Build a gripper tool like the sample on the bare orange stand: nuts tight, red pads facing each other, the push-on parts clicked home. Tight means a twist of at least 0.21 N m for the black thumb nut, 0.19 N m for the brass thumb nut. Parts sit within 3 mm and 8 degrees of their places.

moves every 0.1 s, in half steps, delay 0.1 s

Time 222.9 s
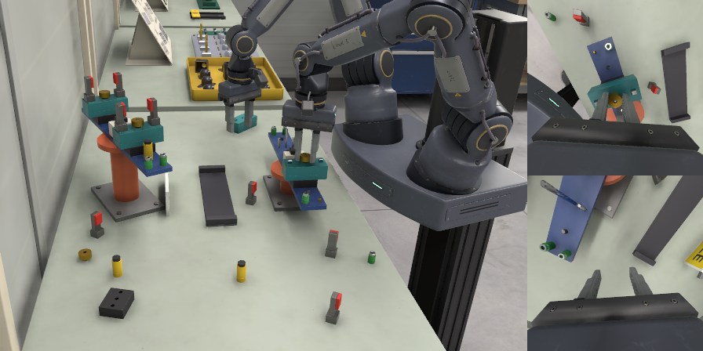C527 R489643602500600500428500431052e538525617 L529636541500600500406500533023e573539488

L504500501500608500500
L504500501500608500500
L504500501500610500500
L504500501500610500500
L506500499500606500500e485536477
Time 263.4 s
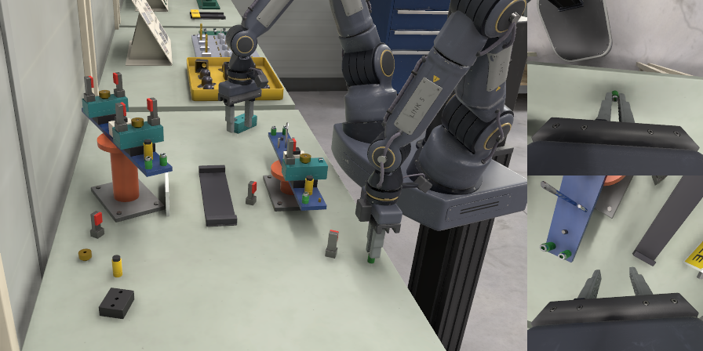C527 R489643602500600500428500431052e537524616 L564666495500600500517500401011e590535482

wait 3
L497468505
L489438512
L471426531
L452426550
L439434562
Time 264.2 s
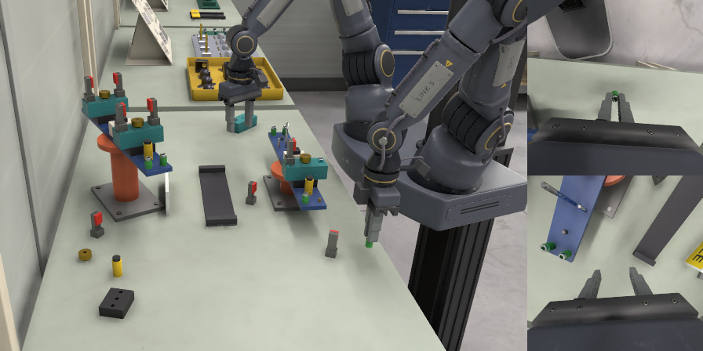C527 R489643602500600500428500431052e537524616 L560655498500600500517500402010e599530486

L434444566
L432452567
L437458564
L449476554
L463496538
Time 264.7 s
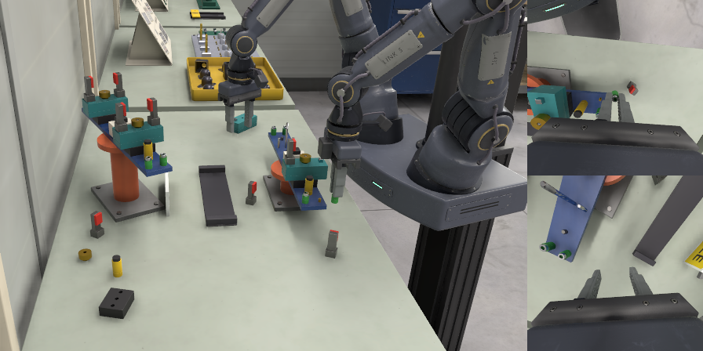C527 R489643602500600500428500431052e537524616 L542640515500600500517500401010e594528491

L482508519
L495512507
L503510500
L503506500
L503504500
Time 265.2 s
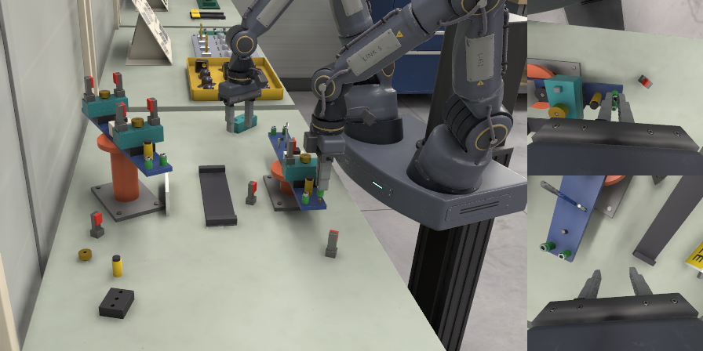C527 R489643602500600500428500431052e537524616 L537642520500600500517500401010e587530493

hold
hold
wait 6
L502504501
L502508501
L500508500
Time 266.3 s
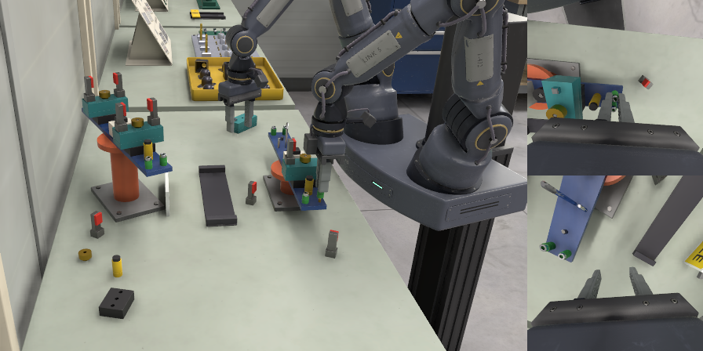C527 R489643602500600500428500431052e537524616 L537643520500600500517500401010e587530492

L502508501
hold
hold
hold
L502508501
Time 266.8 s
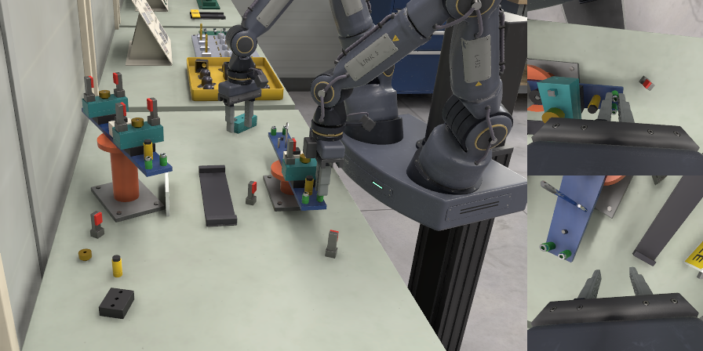C527 R489643602500600500428500431052e537524616 L537644520500600500517500401010e585530492

L502518501
L502520501
L503524500
L503522500
L503518500
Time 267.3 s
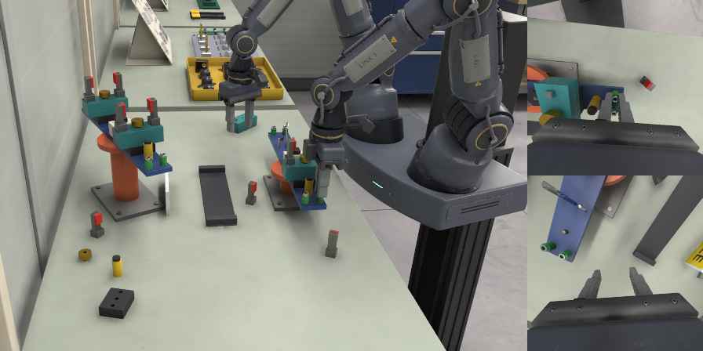C527 R489643602500600500428500431052e537524616 L537646520500600500517500401010e584531493

L503506500
L503496500e506502492
L503492500
hold
hold
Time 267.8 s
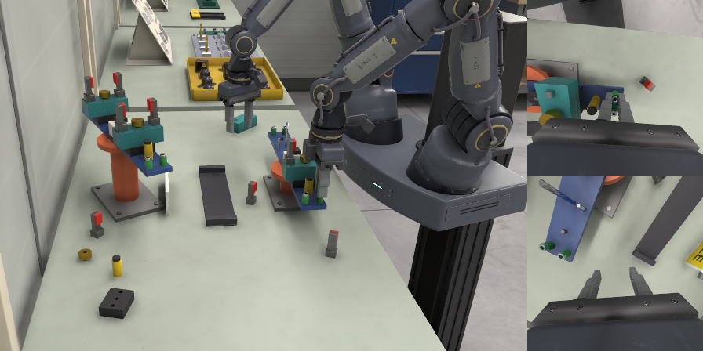C527 R489643602500600500428500431052e538525616 L537646520500600500517500401010e584531492

hold
hold
L502498501
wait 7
L502498501500500500510
L502498501500500500509
hold
hold
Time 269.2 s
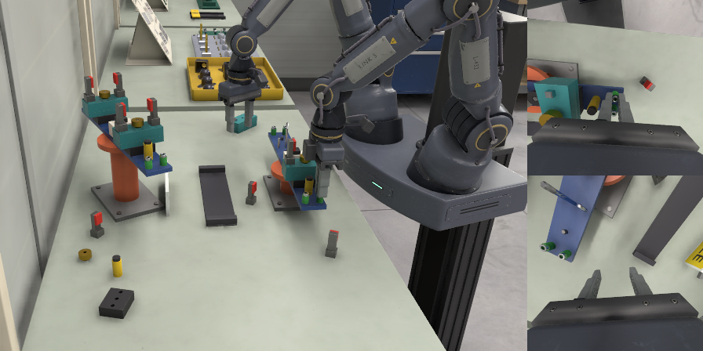C527 R489643602500600500428500431052e538524616 L537646520500600500517500401010e584531492

hold
L503500500
L503496500500502500500
L503480495500514500500
L504464491500526500500
